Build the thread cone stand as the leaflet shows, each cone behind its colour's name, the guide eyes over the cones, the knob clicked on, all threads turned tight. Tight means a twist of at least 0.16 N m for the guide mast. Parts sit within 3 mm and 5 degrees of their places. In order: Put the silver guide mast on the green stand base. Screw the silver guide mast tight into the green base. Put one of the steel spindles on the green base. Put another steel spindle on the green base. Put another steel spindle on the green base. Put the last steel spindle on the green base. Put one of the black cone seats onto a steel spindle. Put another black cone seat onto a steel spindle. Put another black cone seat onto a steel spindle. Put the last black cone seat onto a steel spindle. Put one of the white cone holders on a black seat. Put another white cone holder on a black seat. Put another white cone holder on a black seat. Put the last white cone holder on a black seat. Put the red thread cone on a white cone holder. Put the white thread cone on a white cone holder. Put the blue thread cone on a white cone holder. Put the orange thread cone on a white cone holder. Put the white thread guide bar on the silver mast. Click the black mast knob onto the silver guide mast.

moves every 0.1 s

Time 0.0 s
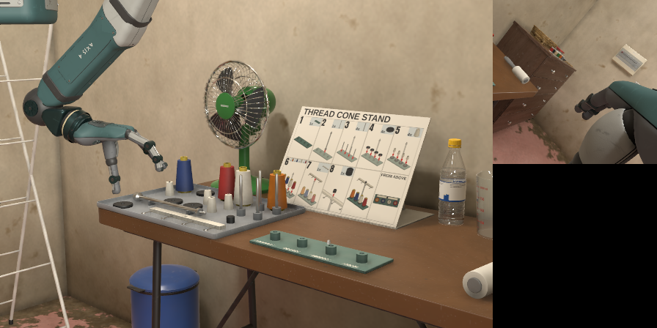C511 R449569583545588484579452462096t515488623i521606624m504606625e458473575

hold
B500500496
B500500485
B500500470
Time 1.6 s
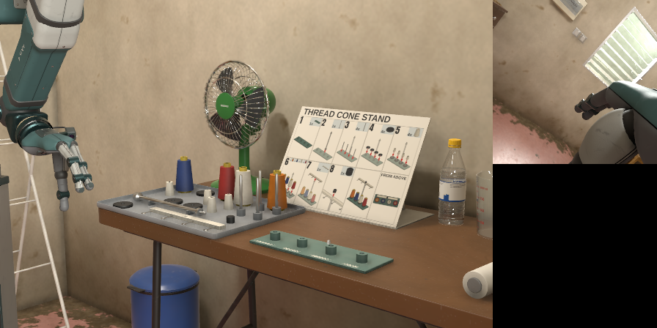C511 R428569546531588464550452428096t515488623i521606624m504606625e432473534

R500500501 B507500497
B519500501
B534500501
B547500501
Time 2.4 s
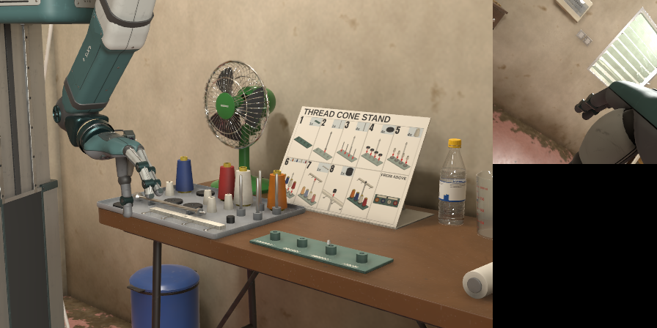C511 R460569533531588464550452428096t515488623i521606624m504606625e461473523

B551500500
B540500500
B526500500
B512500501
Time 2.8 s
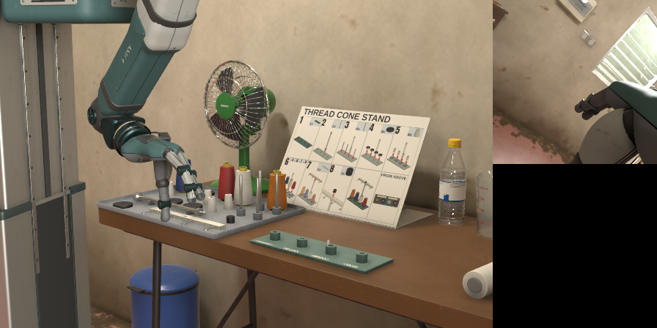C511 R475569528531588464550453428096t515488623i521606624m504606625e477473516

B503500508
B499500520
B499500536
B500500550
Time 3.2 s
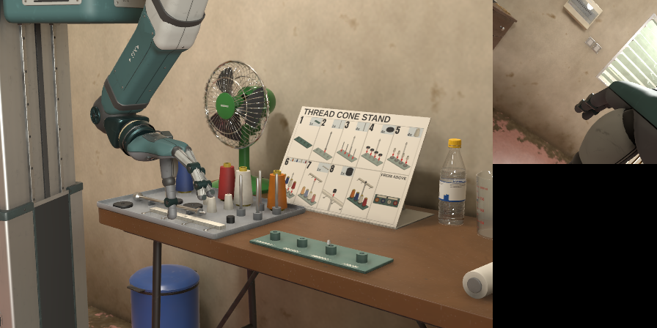C511 R478569533534588466555452431096t515488623i521606624m504606625e482473520

R501500500 B500500561
B500500569
R500500501 B500500574
B500500576
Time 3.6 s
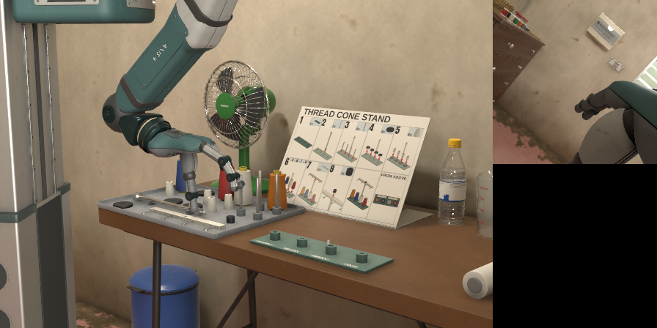C511 R488569547540588474568452444096t515488623i521606624m504606625e494473534

B500500574
R500500500500500500500 B500500569
B500500562
B500500551
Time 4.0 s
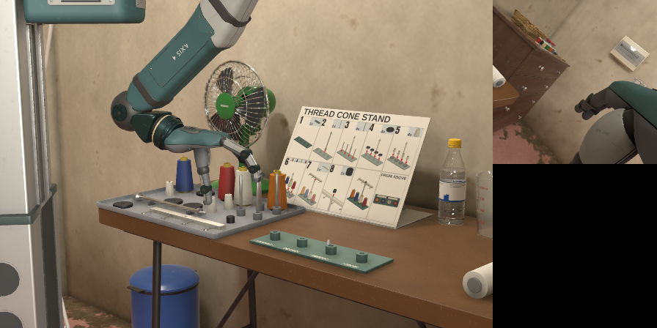C511 R495569562544588482577452458096t515488623i521606624m504606625e503473551

B500500538
B500500523
R500500499
hold
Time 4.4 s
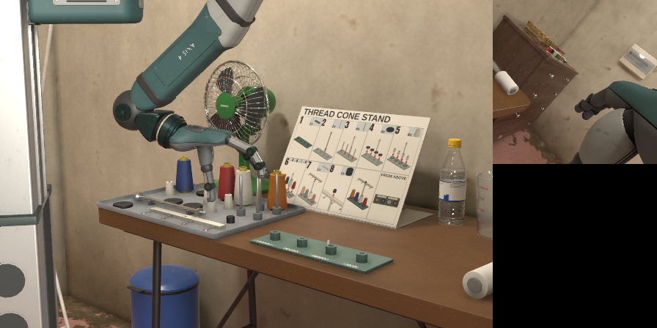C511 R496569567545588484580452463096t515488623i521606624m504606625e505473558

hold
hold
B500500500
Rm500497500
Ri498500500m500480498
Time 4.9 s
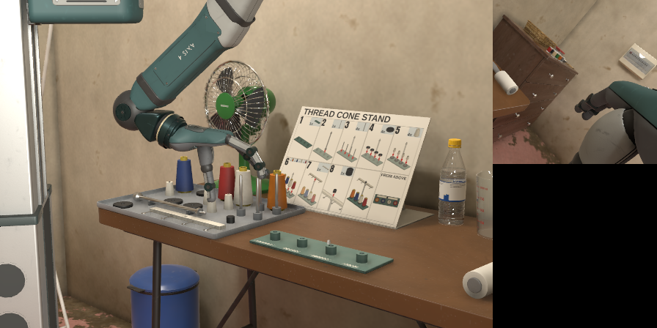C511 R496569567545588484580452463096t515488623i521606624m504604625e505473558

Ri496500500m500453483
Ri495500500m502445459
Rm502463455
Ri498500500m502486469
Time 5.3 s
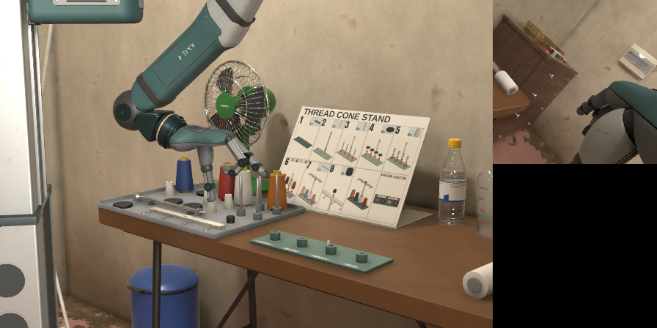C511 R496569567545588484580452463072t515488623i516604624m506545582e505473558

hold
Rm500499496
Rt500502501i500498501
R508497505502498501500t500512501i500489501
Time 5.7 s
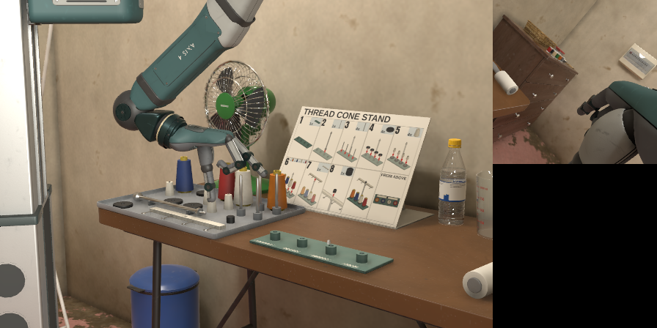C511 R496569567545588484580452463071t515488623i516605624m506543575e505473558

R519493512504494504500i500489501
R529488522506490506500t500512501i500487500
R534485531507488507500t500507499i500487500
R534484538507487508500t500506499i500487500
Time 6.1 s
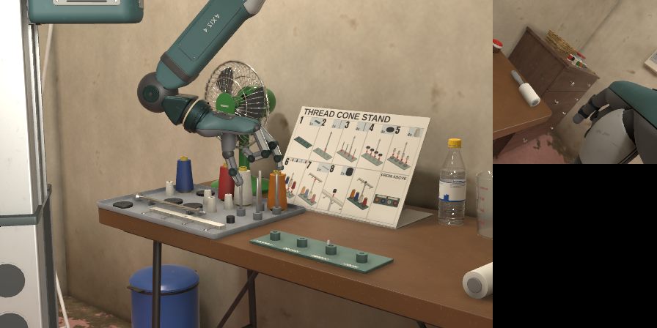C511 R508564577539592499588463471046t515503625i516585625m506543575e512458569

R532484543507487508500t500509499i500487500
R528485546506487508500t500511500i500488500
R524485549505487508500t500511500i500495500
R519485551504487508500t500511500i500496500
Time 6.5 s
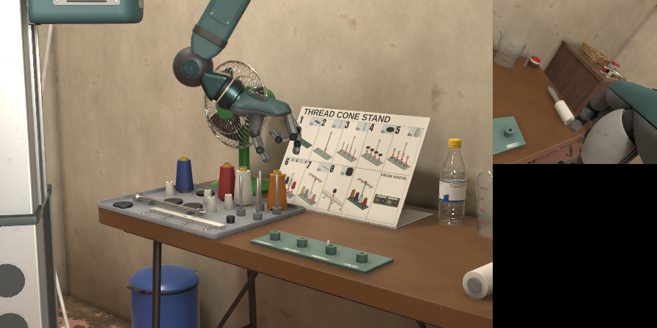C511 R519558597527596512596475486028t515516625i516573625m506543574e513437589

R515486552504487508500t500499500i500499500
R511486553503487507500t501508499i501486498m500500498
R508486554502488507500t500504500i499499500m500501500
R504486555502488507500
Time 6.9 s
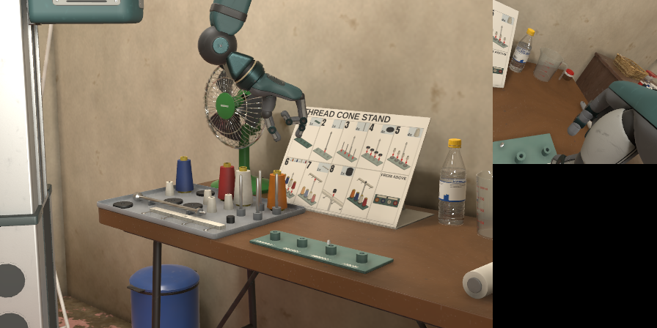C511 R523553618514597519599486503019t516522624i516568625m506544574e507422606

R500487556502488506500m500500501
R496488555501488506500
R492488555500488506500
R489487555500488506500
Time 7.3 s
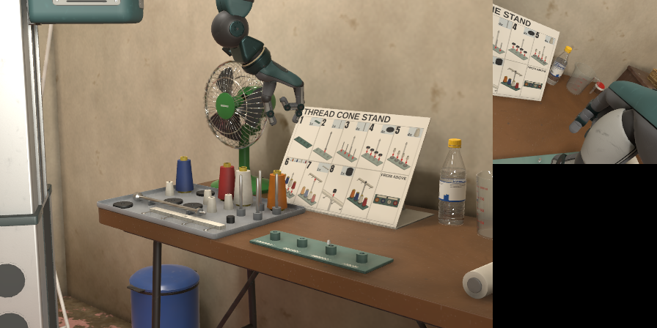C511 R521548641502598521598494520021t515522625i515571625m506543574e498412621

R485487554500488506500
R482488553500489506500
R479489552500489505500
R476489551499489505500
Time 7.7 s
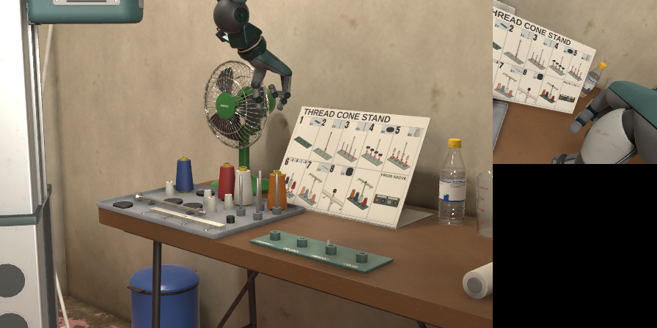C511 R513543662491598520593502536020t515522625i515571625m506543574e487405632

R474489550499488505500
R470489548498489505500
R468489546498489504500
R465489544498489504500
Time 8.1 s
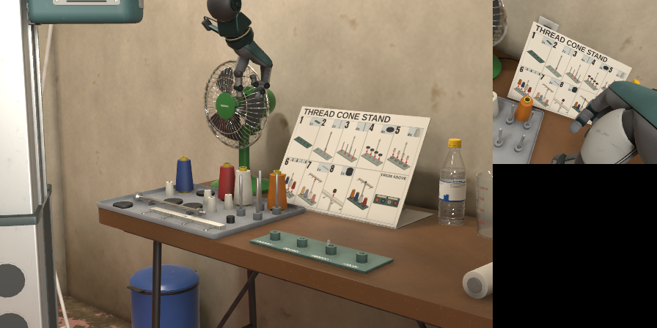C511 R501539681482597514586509550020t515522625i515571625m506543574e475400640

R463489543499489504500
R460489541498489504500
R458489538498489503500
R456489536498489503500
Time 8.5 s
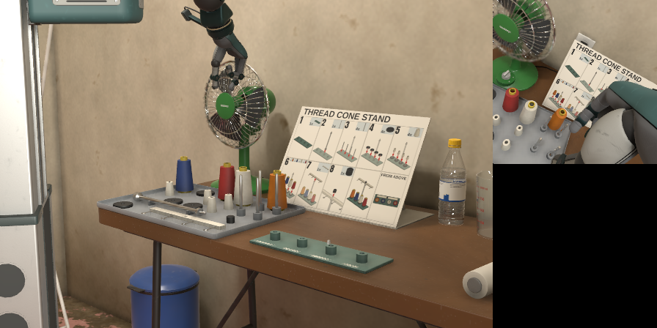C511 R485534697475597508576515563020t515522625i515571625m506543574e464397646

R454490533498490503500
R459492528498491503500
R466493521498493502500
R478495513499496501500
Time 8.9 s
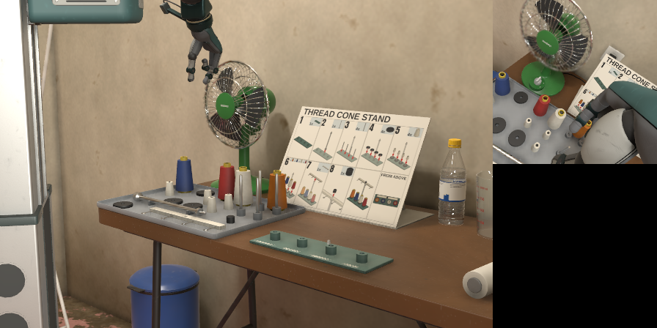C511 R470531707472596501568519571020t515522625i515571625m506543574e454396649

R490498506
hold
R499500500500500500500
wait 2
R500501499
